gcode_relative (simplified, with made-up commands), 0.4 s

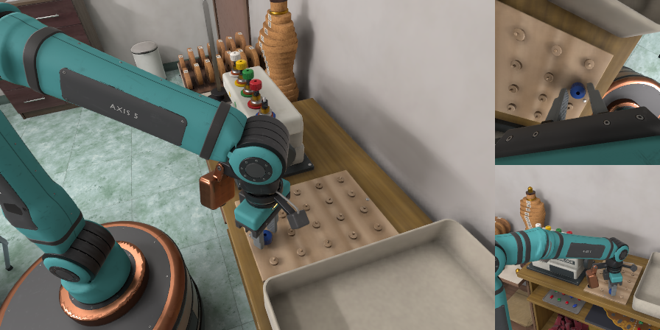R 464 -336 25, 0 0 -100, -92 -39 0, 36. Camera 300 -634 530, 32 67 -67, 87 -49 -8

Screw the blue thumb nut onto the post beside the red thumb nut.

G91 G1 X-0.5 Y0.7 Z-0.1 A0.0 B0.0 C0.5 S0.1
